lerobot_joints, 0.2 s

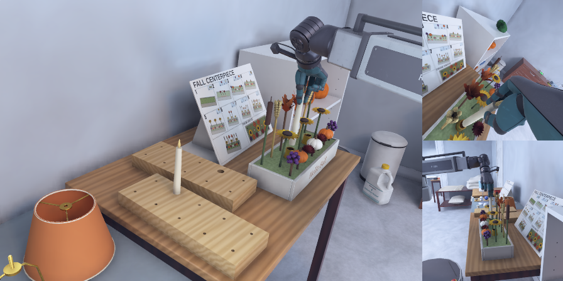R joints 43 94 52 -35 -81 71, 410 -472 268, 1 -1 -100, -38 -92 1, 10, tips 15 35 122, 23 61 123, 6 59 123, -8 30 74, -18 32 66. Torso joints 689. Base. Camera 509 574 579, 14 -89 -42, -98 -19 9
{"j1.pos": 42.8, "j2.pos": 94.1, "j3.pos": 52.0, "j4.pos": -35.2, "j5.pos": -80.8, "j6.pos": 71.4, "grip.pos": 11, "thumb_x.pos": 15.4, "thumb_y.pos": 34.7, "thumb_z.pos": 121.6, "index_x.pos": 23.4, "index_y.pos": 61.3, "index_z.pos": 122.6, "middle_x.pos": 6.5, "middle_y.pos": 58.7, "middle_z.pos": 122.7, "ring_x.pos": -8.3, "ring_y.pos": 30.5, "ring_z.pos": 73.6, "little_x.pos": -17.6, "little_y.pos": 31.9, "little_z.pos": 65.9, "t1.pos": 689.2, "forward.pos": 0.0, "left.pos": 0.0, "turn_left.pos": 0.0}

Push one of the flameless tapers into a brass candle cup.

{"j1.pos": 42.8, "j2.pos": 93.6, "j3.pos": 52.0, "j4.pos": -35.2, "j5.pos": -80.4, "j6.pos": 71.8, "grip.pos": 8, "thumb_x.pos": 15.3, "thumb_y.pos": 36.6, "thumb_z.pos": 121.0, "index_x.pos": 23.3, "index_y.pos": 61.1, "index_z.pos": 122.7, "middle_x.pos": 6.4, "middle_y.pos": 57.8, "middle_z.pos": 122.0, "ring_x.pos": -8.4, "ring_y.pos": 30.4, "ring_z.pos": 72.9, "little_x.pos": -17.2, "little_y.pos": 32.1, "little_z.pos": 66.8, "t1.pos": 689.2, "forward.pos": -0.2, "left.pos": 0.1, "turn_left.pos": 0.0}
